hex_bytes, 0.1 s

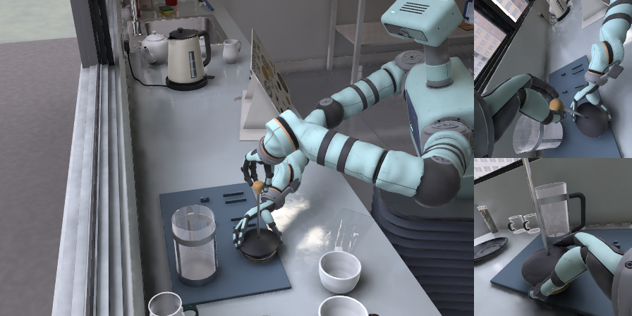R 36 849 987, 9 55 -83, -98 -8 -16, 81, tips 14 -13 101, 18 89 104, 4 91 105. L 38 675 989, 1 100 0, 65 -1 -76, 27, tips 13 -20 104, 20 -59 105, 5 -60 105. Base. Camera 889, -1 52 85, 100 2 0

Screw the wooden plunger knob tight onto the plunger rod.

8008008008008008001178008008008008008008008008008077F780080780854EA75800800800800800800800800800800800800
